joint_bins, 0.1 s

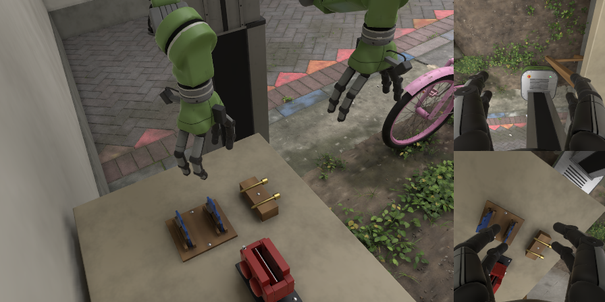R joints 7 -33 85 63 116 153 -17, 433 -243 125, -1 0 -100, -57 82 1, 84, tips 18 -53 147, 18 47 147, -18 47 147, -18 -47 147. L joints -11 -32 89 56 120 147 -139, 440 130 127, 0 0 -100, 0 -100 0, 126, tips 18 74 147, 18 -74 147, -18 -74 147, -18 74 147. Torso joints 776. Base. Camera 953 -360 613, -71 21 -67, 38 92 -11

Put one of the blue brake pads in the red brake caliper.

128 132 128 123 133 123 113 134 128 130 128 128 124 128 128 124 128 128 132 128 128 128 128 128 128 128 128 255 128 128 128 128 128 128 128 128 128 128 128 128 128 128 128 128
